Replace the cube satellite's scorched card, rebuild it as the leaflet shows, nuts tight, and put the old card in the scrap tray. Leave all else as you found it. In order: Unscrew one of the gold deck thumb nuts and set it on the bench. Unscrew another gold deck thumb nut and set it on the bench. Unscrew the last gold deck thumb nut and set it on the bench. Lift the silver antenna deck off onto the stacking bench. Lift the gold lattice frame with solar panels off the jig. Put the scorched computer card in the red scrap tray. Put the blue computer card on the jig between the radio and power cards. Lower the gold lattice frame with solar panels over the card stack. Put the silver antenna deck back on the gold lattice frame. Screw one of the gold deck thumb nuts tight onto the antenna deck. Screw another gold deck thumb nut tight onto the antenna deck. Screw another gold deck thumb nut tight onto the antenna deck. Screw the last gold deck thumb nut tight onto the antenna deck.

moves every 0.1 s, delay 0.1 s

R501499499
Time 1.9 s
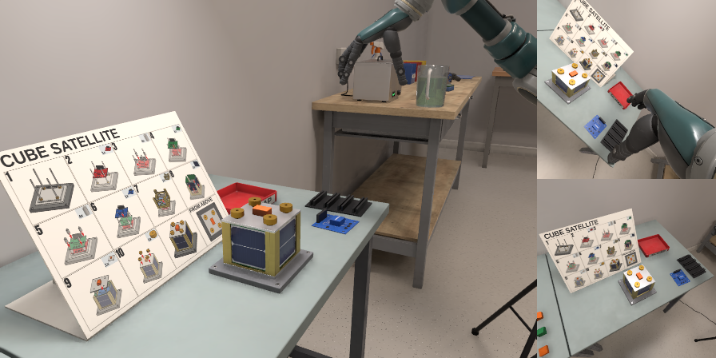C518 R555518475501600500404501527096t515488623i521606624m504606625r487607622l472604602e644518474

B503498500
B512493500
B525485500
B538478500
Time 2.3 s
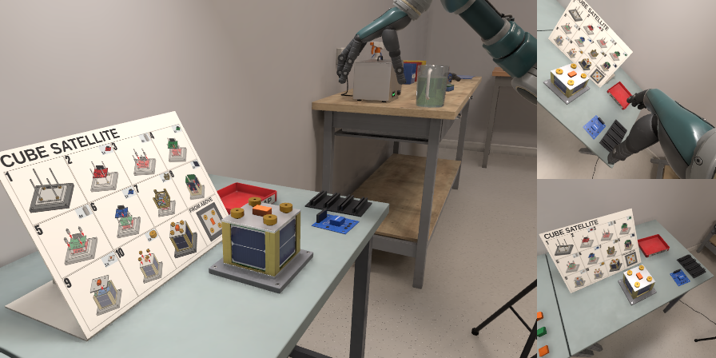C518 R553518477500600500404500527096t515488623i521606624m504606625r487607622l472604602e643518475

B547472501
B552469501
B554468501
B552469500
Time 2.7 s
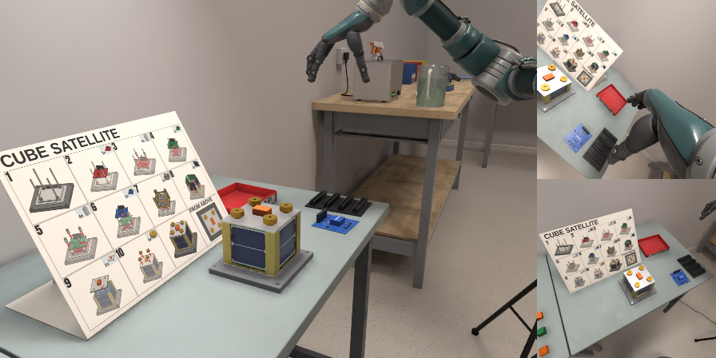C518 R537519494501600499404501527096t515488623i521606624m504606625r487607622l472604602e629518490

R501498496 B547472500
B538478500
B527484500
B514492500
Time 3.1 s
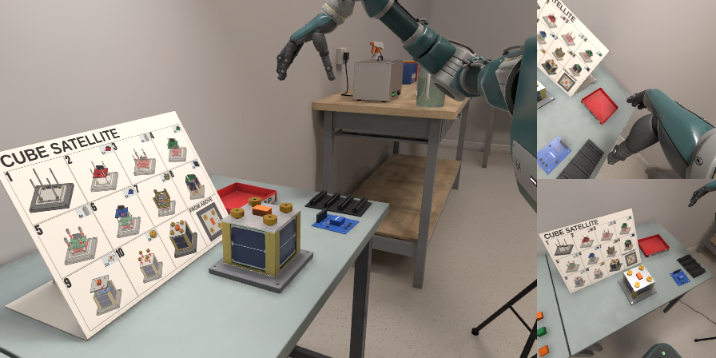C518 R522519509501600499404501527096t515488623i521606624m504606625r487607622l472604602e613518506

hold
hold
hold
hold
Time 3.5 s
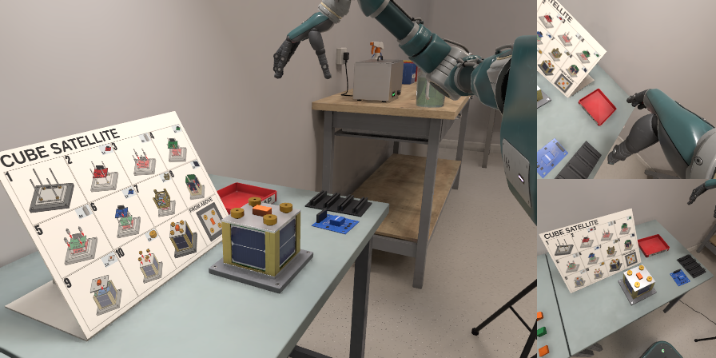C518 R521518509501600500404501527096t515488623i521606624m504606625r487607622l472604602e610518509

hold
hold
hold
hold
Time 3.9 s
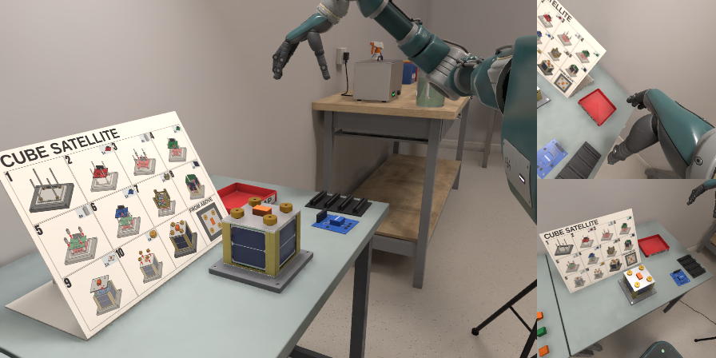C518 R521519510501600499404501527096t515488623i521606624m504606625r487607622l472604602e610518509

hold
Rr500498500
Ri501500500m501500500r500475500l501490505
Ri502500500m502500500r501445484l504460505
Ri502500500r502442458l507438483
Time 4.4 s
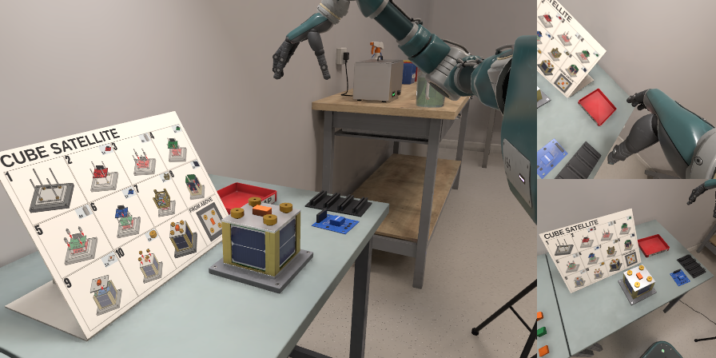C518 R521518510501600500404501527096t515488623i521606624m504606625r487598622l472602604e610518509

Rr502465448l506450456
Rr501489468l503479457
Rl500499478
Rr501500498l500501495
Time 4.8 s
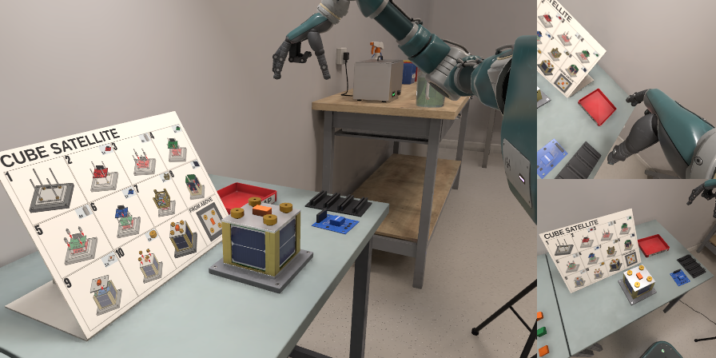C518 R521518510501600500404501527096t515488623i523606624m506606625r490540571l479537568e610518509

R500500496t500503501i500494501m500497500r500501496l500501496
R498504488t500509501i500488501m500491500r500501496
R496508477500501500500t500512501i500486500m500488500
R494513464t500512500i501488500m500488500
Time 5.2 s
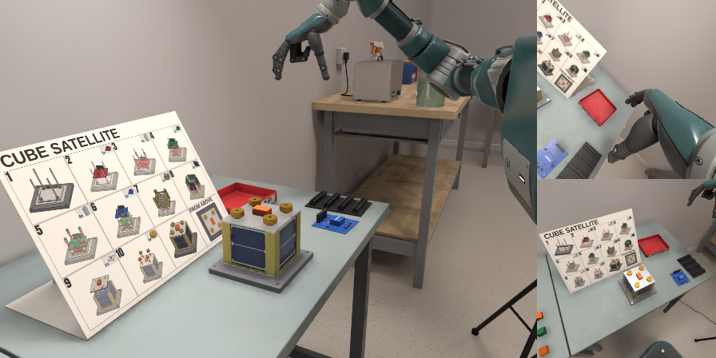C518 R520519508501600500404501527093t515492624i523598625m506602625r490540567l478539560e610518509

R492516456500502500500t500511500i501488500m500488500
R491518452500502500500t500512500i500487500m501488500
R491518452500503500500t500514500i500488500m501488500
R492519452t500512500i500488500m500488500
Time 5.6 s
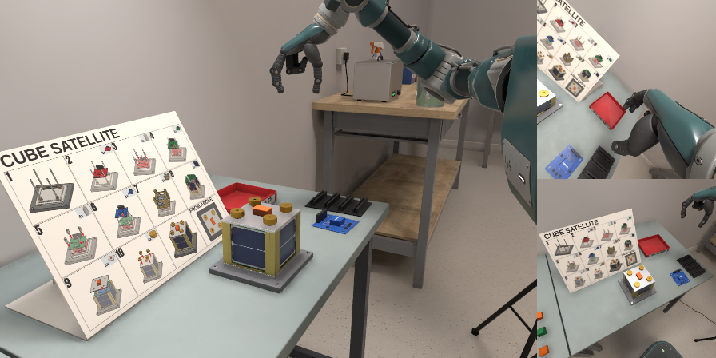C518 R517525493501600500404501530061t515507624i524581625m506586625r490540566l478540560e606521509

R492519452500502500500t500510500i500495500m500488500
R491519452500502500500t500509500i500495500m500495500
R491518452500503500500t500503500m500495500
R491518452500503500500t500503500m500496500
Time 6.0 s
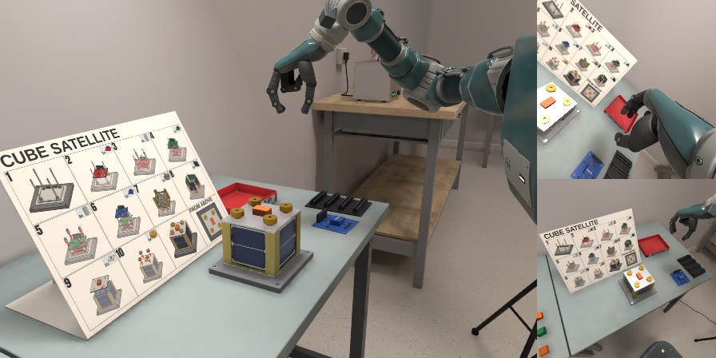C518 R513533474500600500406500533035t515521624i524571625m507572625r490540566l478540560e594526508

R492519452500503500500t500504499i500497499m500497499r500500499e463511489
R492520452500502500500t501516496i499492498m500493497r500500497l501500498e467501490
R492520452500502500500t500503500i500498500m500498500r500500499l501500500e468492490
R492519452500502500500t501509498i499496499m500495499r500500499l500500499e466489488
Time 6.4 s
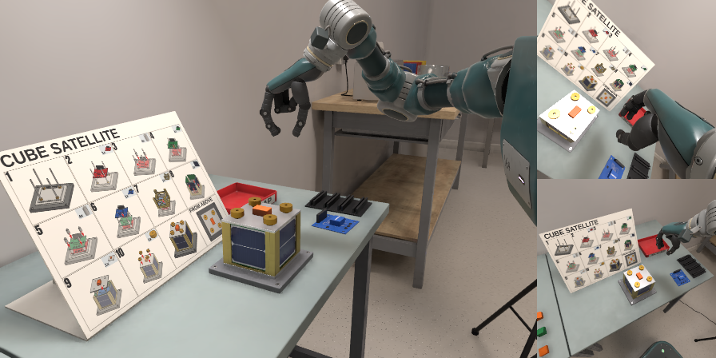C518 R509541455500600500407500537022t515529623i524565624m506567624r490540565l479540559e578530504

R492520452500502500500t499493502i500505501m500503502r500500502l500499501e465488486
R492521454500502500500e466484485
R492522456500502500500m500504501r500500501l500500501e466487482
R493521463500502500500e471489483
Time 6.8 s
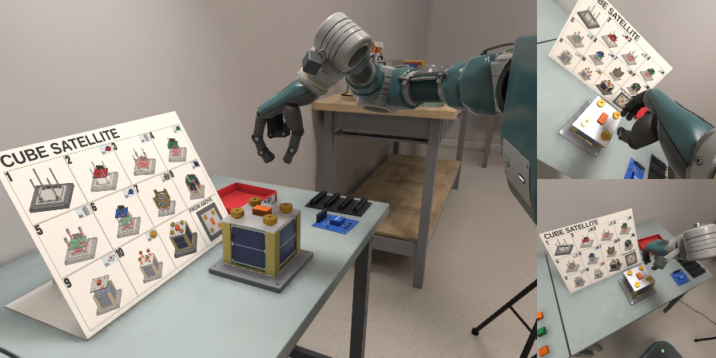C518 R505550436500600500408500539023t515528624i523567625m506567625r490540566l479539559e563525498

R495519472e479496486
R498517485e491503493
R501515494e499507498
R501509499
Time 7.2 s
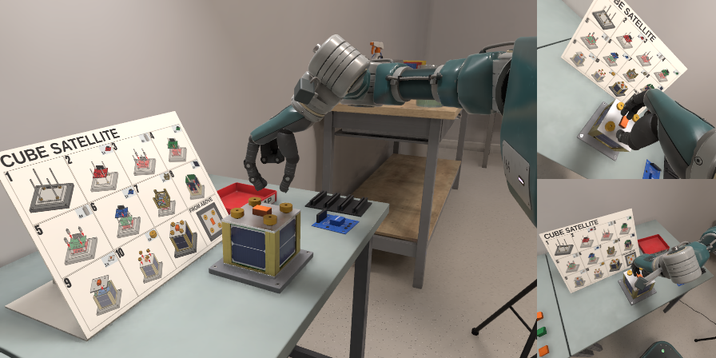C518 R503558425500600501409500541027t515526624i523568625m507568625r490540566l478539560e554523492

R501503499
hold
R501500498
hold
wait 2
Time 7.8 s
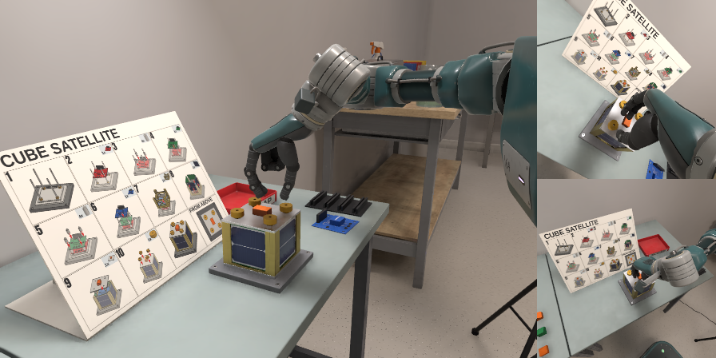C518 R503560425500600500409500541027t515526624i523568625m507568625r490540566l478539560e554524492

hold
hold
R501499498
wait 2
R501501498
R500508498
R499515499500501500500
R498519499
R499519499
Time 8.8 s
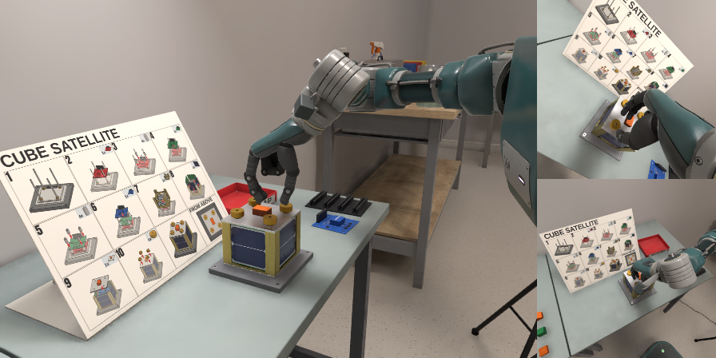C518 R503563424500600500409500541027t515526624i523568625m507568625r490540566l478539560e554526491

R499519499
R499516499
R500510499
hold
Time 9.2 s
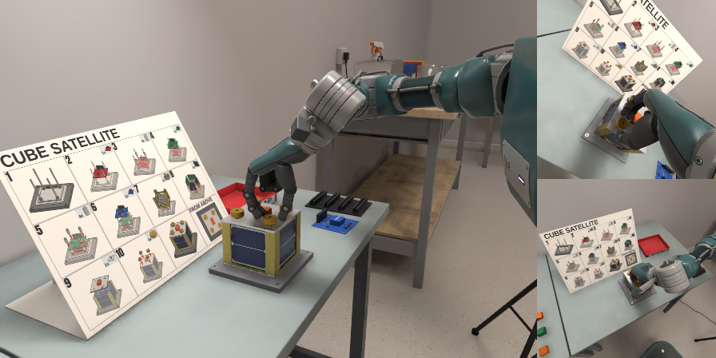C518 R502571424500600500409500542027t515526624i523568625m507568625r490540566l478539560e555530491

hold
Rt500504500i500498500m500497500
Rt500506500i500496500m500495500
Rt500506500i500496500m500495500
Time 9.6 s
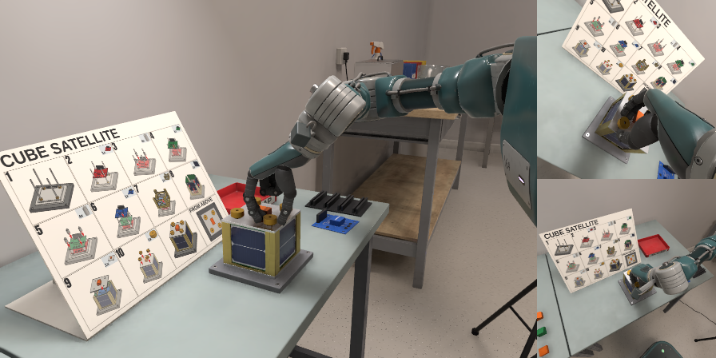C518 R502572424500600500409500542024t515528625i523567625m506567625r490540566l478539560e555530491

Rt500504500i500496500m500495500
Rt500499500i500496500m500500499
Rt501505499i500499500m500498499
Rt501511497i500497499m500495498r500500498l501500498
Rt501515496i499496498m499493498r500500497
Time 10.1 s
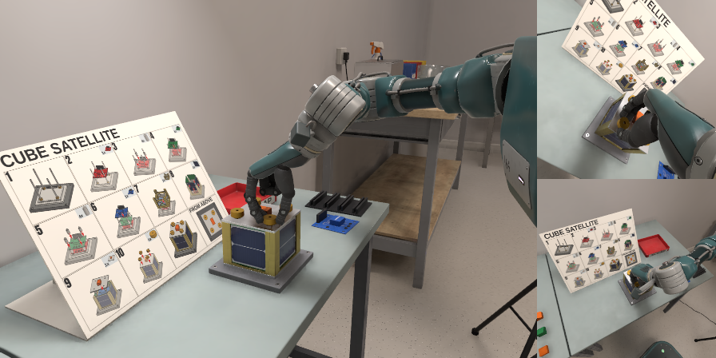C518 R502572424500600500409500542019t515530625i524564626m507564625r490540566l478539560e555530491

Rt501511497m499495499r500500497l501500497
Rm500495498r500500497
R500499499500492500500m500495498r500500497l501500497
R500499499500480500500r500500497
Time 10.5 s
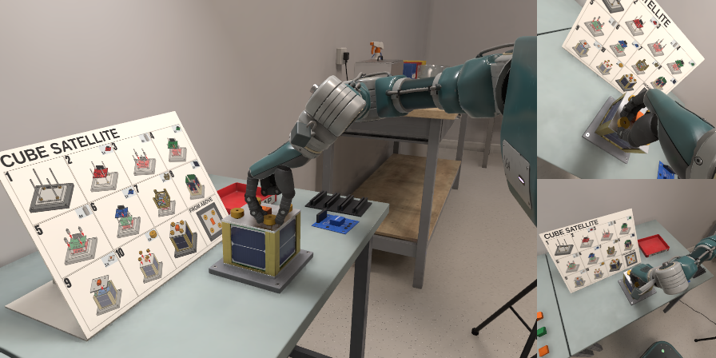C518 R502572424500600500409500541018t515531625i523564625m506564625r490540562l479539556e555530491

R501499499500465500500e531490522
R501500499500453500500r500501497l500500498
R500499499499449501500t500512496l500500498
R500499499499450501500t500513496i500494499m500495498r500501497l500501498e531487517
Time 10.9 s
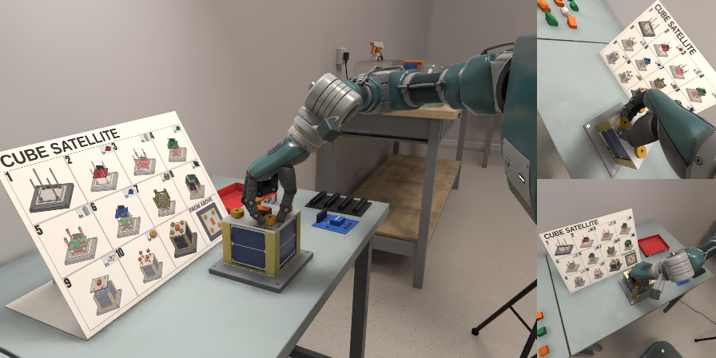C518 R502572425501600501400501491017t516531625i523564625m506563625r490540559l479539553e565527498

R500499499499452501500t500514496m500494498
R499499499499454501500r499501499l500501499
R499499499499455501500i499494498r499501499l500501499
R499499499500455501500t500515495r500501499
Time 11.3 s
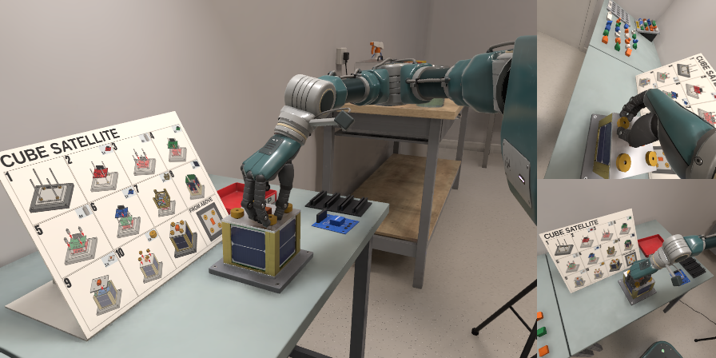C518 R502572425500600500427500431017t516531625i524564625m506562625r490541557l479541552e574523503

R499499498500453500500
R499499498500451500500
R500499498500447500500e469506483
R500499497501445500500t498514495m500496498r499501499l500501500
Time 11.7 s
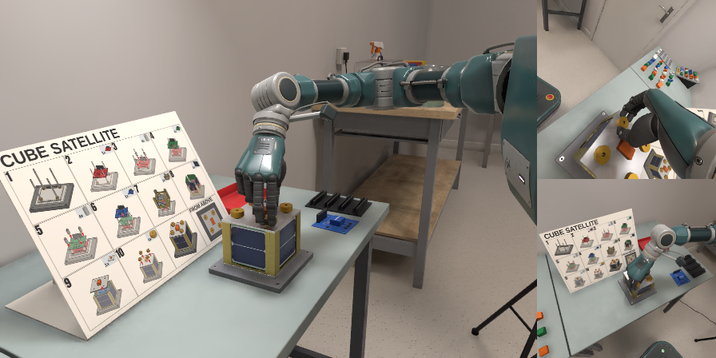C518 R502572425500600500484500401016t516532624i524564625m506562625r490542556l478541551e568525500

R500499497501444500500
R500500497501443500500e457499468
R501500497501443500500e458492466
R501499497501443500500
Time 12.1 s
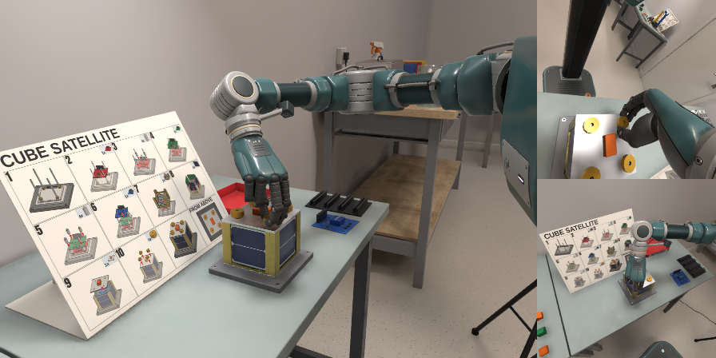C518 R502572425499600499558500419016t516532624i524565625m506562625r490543556l478542551e553526490

R501499497501443499500e466483466
R501499497502443500500e468463467
R501499497502443500500e473449466
R502499498502446500500t498512497i498492498e480453469
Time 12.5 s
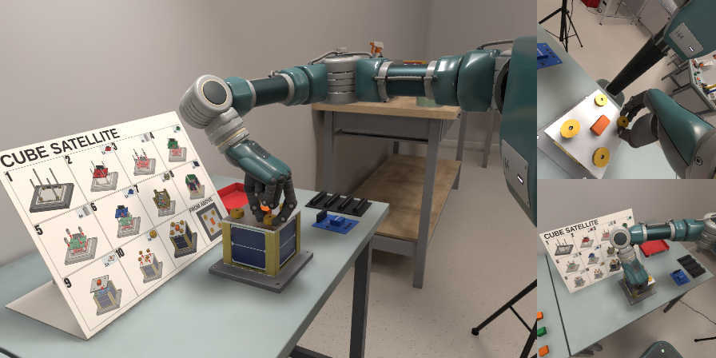C518 R501572424499600499599500483016t516533624i524565625m506562625r489543556l478542551e539518478

R502499499502454500500e486461473
R502499499502464500500e492474481
R501499499502475500500
R501500499501485500500
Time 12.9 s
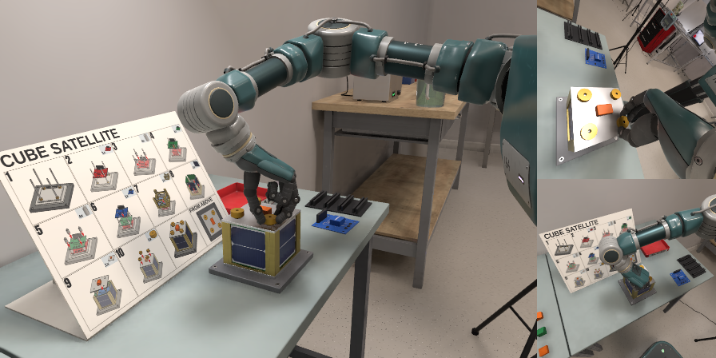C518 R502572424500600499591500540016t515533624i523565625m506563625r489543556l478542551e533502468

R501500499501493500500
hold
hold
R501499499501514500500t499507498i500495499m500497499
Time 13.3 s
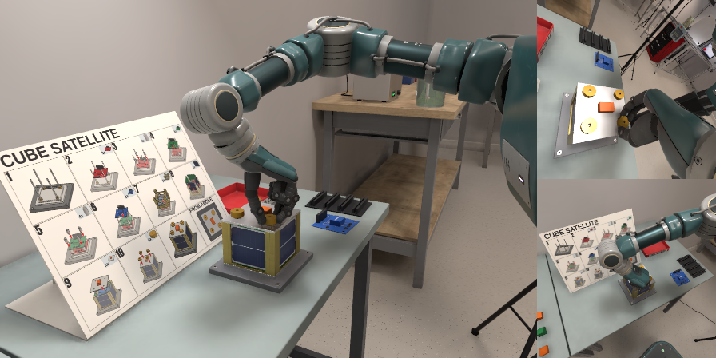C518 R502572424500600500587500549016t514533624i523565625m506563625r489543556l478542551e532501466

R501499500500530500500t500501500i500499500m500499500e504503508
R501498500500544500500t500499500i500501500m500501500
R501497500500551500500t501499500i499502500m500501500e513503521
R501498500500555500500t501499500i500503500m500502500
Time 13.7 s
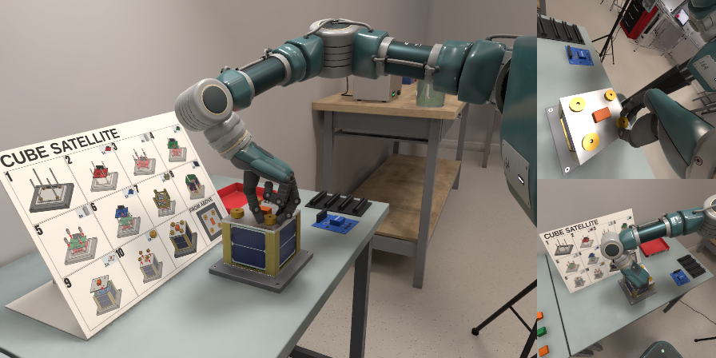C518 R502571424500600500600500507019t513530624i524566625m506564625r489543556l478542551e534502469

R500498501500556500500t501499500m500502500e523503531
R501499500499556500500t501499500i500501500
R501499500499555500500i500499500e531500534
R501499499499555500500t501498500i500498500r500499502l500499501
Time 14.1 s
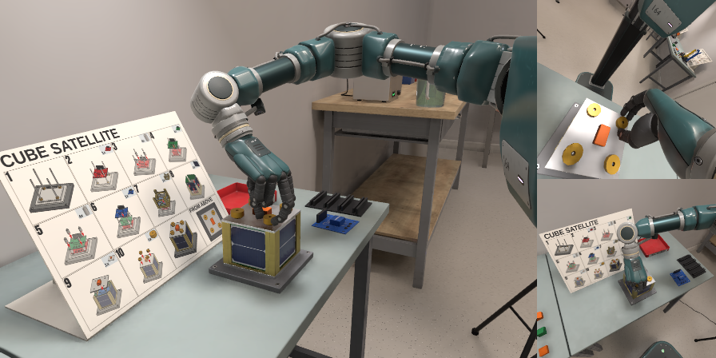C518 R502571425500600500576500435023t514529625i523568626m506566625r489543556l478542551e543504481

R501499499500556500500e537494531
R501499499500556500500r500500503l500499501
R501499500500555501500r500499503l501498503e538484523
R502499499499552501500r501497504l501498504
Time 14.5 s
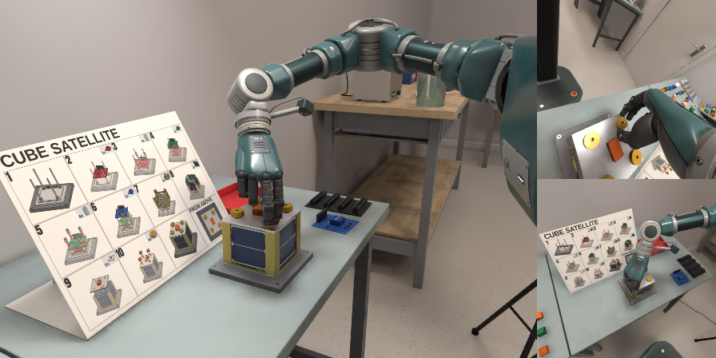C518 R502571425501600501509501400023t514528624i524566625m506566625r490542558l478541552e557501493

R502499499499548501500m500501500r500499506l501499505e527470508
R502499498499539501500
R501499498500528501500r500501503l500500503
R501500497500521500500r500500502
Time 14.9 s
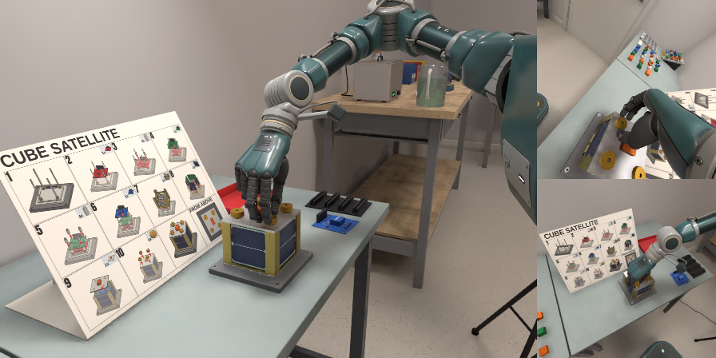C518 R502571425500600500449500414024t515527624i524566626m506567625r490540564l479539558e568490497

R501500498500519500500
R502499498500518500500t501500500
R502499498500518500500e496470480
R502500498500518499500e499489493
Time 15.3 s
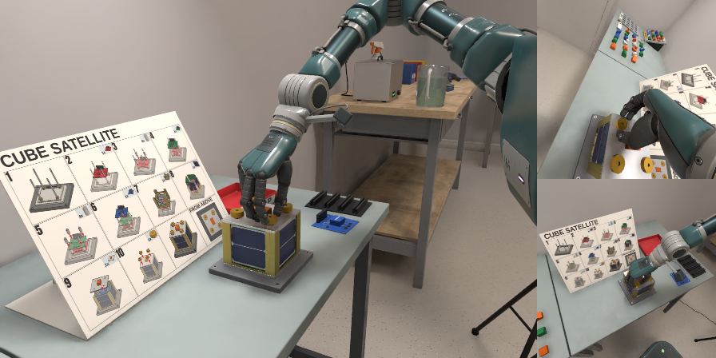C518 R502571425500600500429500430025t515527625i524566626m506567625r490540566l478539559e567477490

R502501498500521499500e503514510
R502500499500523500500e505529520
R501499499500524501500e503534520
R500499499500524500500e499532515
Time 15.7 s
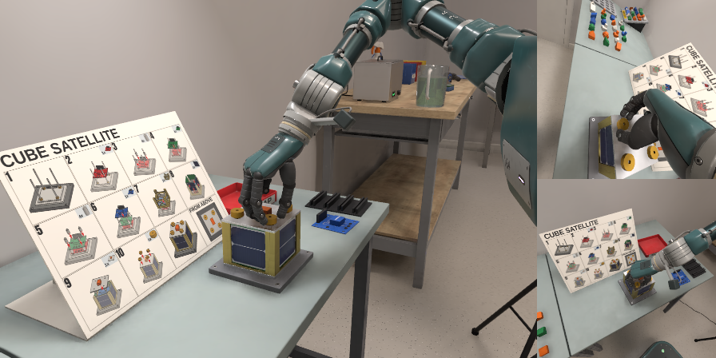C518 R502571425500600500411500454025t515527625i524566626m506567625r490540566l478539559e568479491

R500501498501532499500e490534509
R500501498501544499500
R501501498500548500500
R500500498500543501500t500502500i500498500m500499500
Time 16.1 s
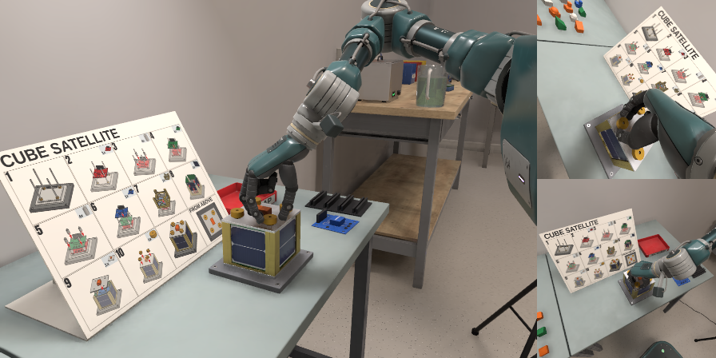C518 R502571425501600500400501502025t515527625i524566626m506567625r490540566l478539559e563491495

R501502498501531500500t500506500i500495500m500495500
R501502499501519500500i500495500e483497485
R501502499501510500500t500502500i500496500m500498500
Rt501505498i500498499m500498499l501500500
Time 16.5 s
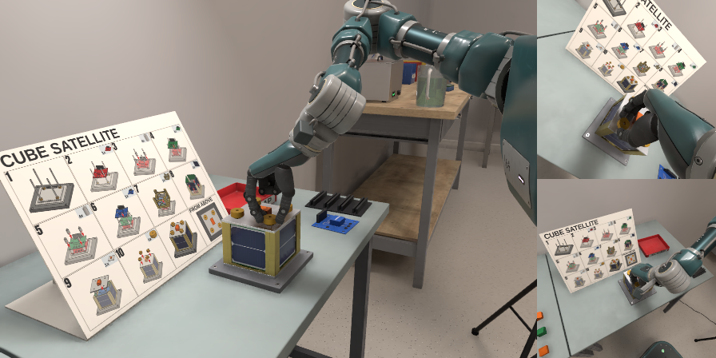C518 R502571424499600500408500540019t515529625i524563626m506564626r490540566l478539559e553492487

Rt501511497i499496498m500496498r500500497l501500498
Rt502513496i499495498m500495498
R501500499t501510497m500496498r500500497l501500497
R501500499500496500500r500500497
